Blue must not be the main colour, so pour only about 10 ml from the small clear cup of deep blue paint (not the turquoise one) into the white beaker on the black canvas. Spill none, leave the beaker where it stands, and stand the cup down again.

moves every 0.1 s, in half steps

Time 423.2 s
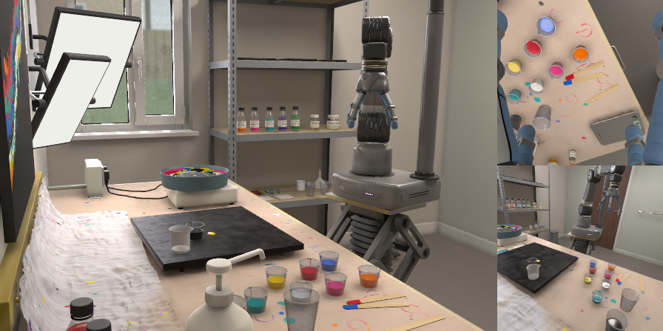C510 R579527559500600500559500419126t500427623i572500623m500572623r428500623e597472625

R501498503t500501500i499500500m500499500r501500500
Rt500503500i496500501m500496501r504500501
Rt500511503i495500501m500487504r517500505
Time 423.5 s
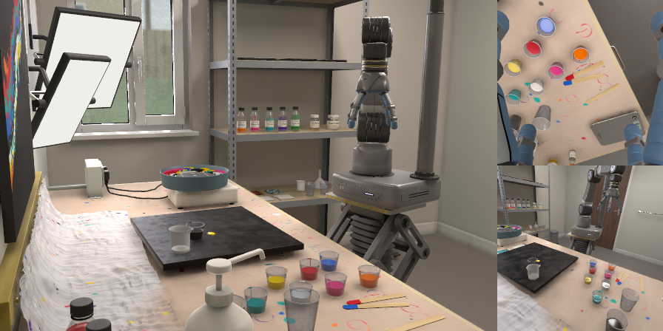C510 R579527559500600500559500419126t500430623i570500624m500570624r430500624e597472625

Rt500512503i495500501m500487503r517500504
Rt500512503i495500501m500488503r518500504
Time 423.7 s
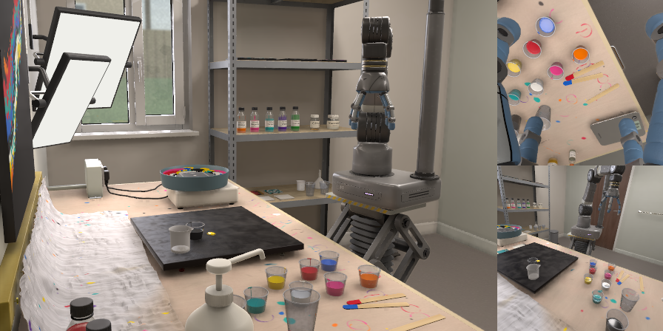C510 R579527559500600500559500419110t500438626i567500624m500561626r442500627e597472625

Rt500509501i495500500m500492501r518500502
Rt500507500i495500500m500493500r518500501
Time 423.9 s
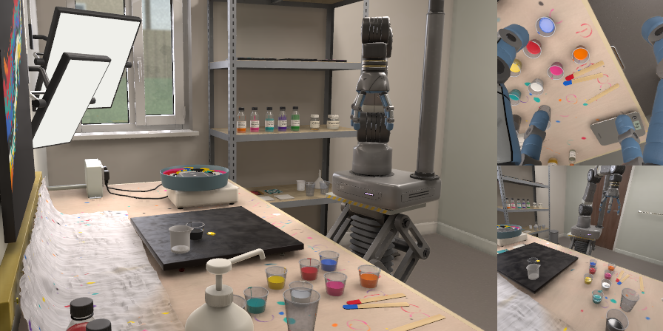C510 R579527559500600500559500419100t500444627i564500625m500557627r451500628e597472625

Rt500506500i495500500r518500500
Rt500507499i494500500m500495499r517500498
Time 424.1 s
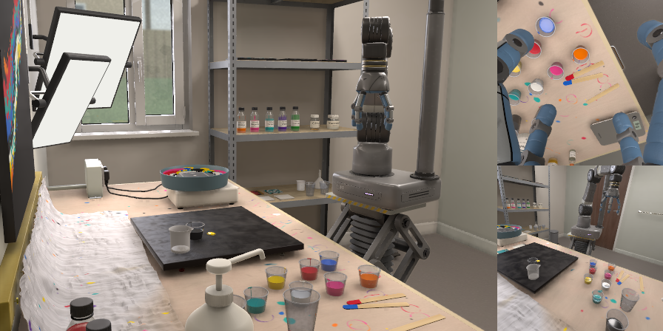C510 R579527559500600500559500419093t500447626i561500625m500553627r462500628e597472625

Rt500508499i494500500m500495499r517500498
Rt500509498i494500500m500494499r517500497
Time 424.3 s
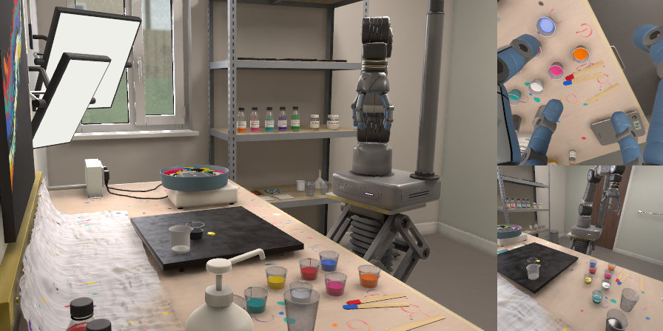C510 R579527559500600500559500419084t500452626i557500625m500550626r471500627e597472625

Rt500509497i494500499m500494499r516500495
Ri495500499m500494499r516500495
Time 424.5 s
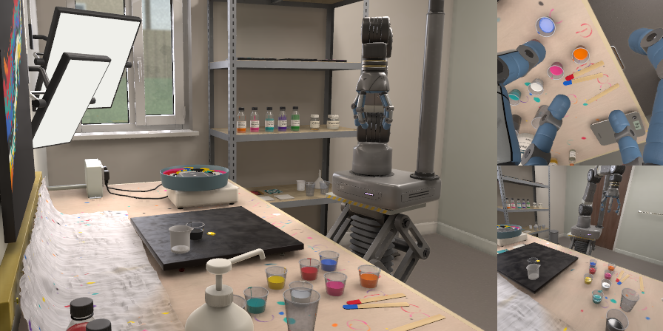C510 R579527559500600500559500419075t500458624i554500624m500546625r481500625e597472625

Ri495500499m500494499r516500494
Rm500495498r515500492
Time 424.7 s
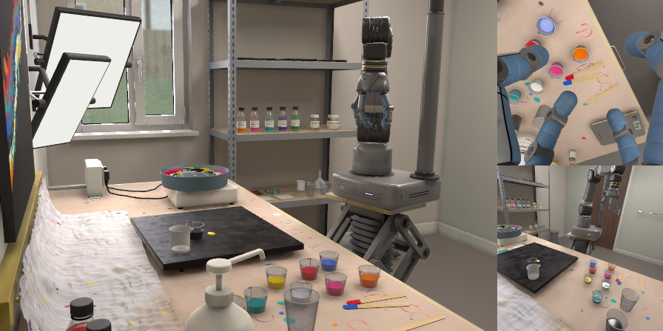C510 R579527559500600500559500419070t500460623i551500624m500543625r490500622e597472625

Rm500496498r514500491
R499496504r514500491
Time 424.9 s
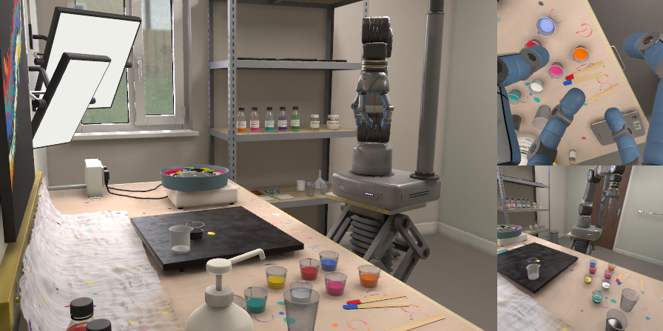C510 R579527559500600500559500419067t500460623i550500623m500540623r498500616e597472625

Rr513500490
R499496504r512500489
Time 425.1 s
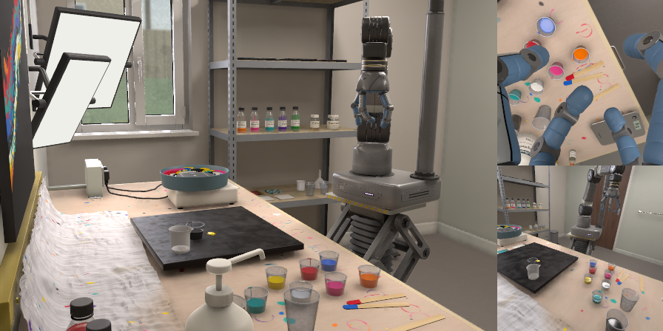C510 R579527559500600500559500419066t500460623i550500623m500540623r506500611e597472625

Rr511500489
Rr510500488
